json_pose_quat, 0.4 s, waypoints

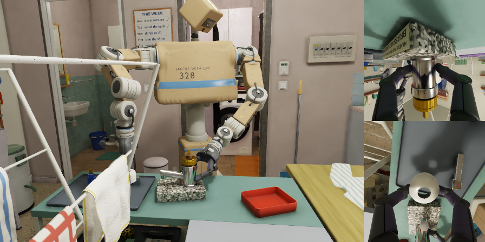R 463 -364 82, -1 0 -100, -99 11 1, 49, tips 0 -33 145, 0 32 146. L 479 -145 60, 54 -72 -42, 80 60 0, 44, tips 0 29 146, 0 -31 146. Base. Camera 1307 -333 448, -96 19 -21, 20 98 -3
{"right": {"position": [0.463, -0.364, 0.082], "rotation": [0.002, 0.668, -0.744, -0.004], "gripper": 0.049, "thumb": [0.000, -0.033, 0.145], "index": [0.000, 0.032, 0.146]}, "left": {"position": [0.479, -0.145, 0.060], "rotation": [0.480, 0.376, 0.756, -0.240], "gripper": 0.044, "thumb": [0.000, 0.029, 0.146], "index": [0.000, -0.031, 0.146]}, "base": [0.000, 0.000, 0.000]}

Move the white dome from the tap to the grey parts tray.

{"right": {"position": [0.462, -0.369, 0.028], "rotation": [0.001, 0.669, -0.744, -0.001], "gripper": 0.034, "thumb": [0.000, -0.016, 0.140], "index": [0.000, 0.006, 0.138]}, "left": {"position": [0.477, -0.145, 0.056], "rotation": [0.477, 0.377, 0.757, -0.239], "gripper": 0.029, "thumb": [0.000, -0.003, 0.132], "index": [0.000, 0.016, 0.123]}, "base": [0.000, 0.000, -0.001]}
